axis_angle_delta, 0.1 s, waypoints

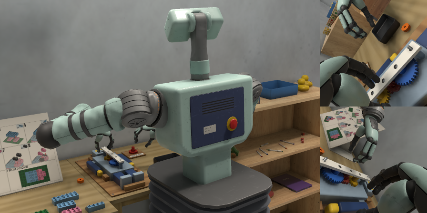R 414 -6 132, 31 28 -91, 68 61 42, 35, tips 13 16 105, 20 63 106, 6 64 105. L 475 146 121, 18 -2 -98, -3 100 -2, 36, tips 12 -15 104, 20 -63 105, 6 -63 105. Base. Camera -1023 862 754, 80 -54 -27, -56 -83 -2

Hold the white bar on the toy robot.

right position: 0.1 0.0 0.1; rotation: -0.56 0.72 -0.40 0.5; gripper: 3.5; thumb: 0.0 0.0 0.0; index: 0.0 0.0 0.0
left position: 0.4 -3.1 -0.5; rotation: 0.09 0.88 -0.46 4.9; gripper: 3.4; thumb: 0.0 -0.3 0.0; index: 0.0 0.0 0.0; middle: 0.0 0.0 0.0
base: 0.0 0.0 0.0
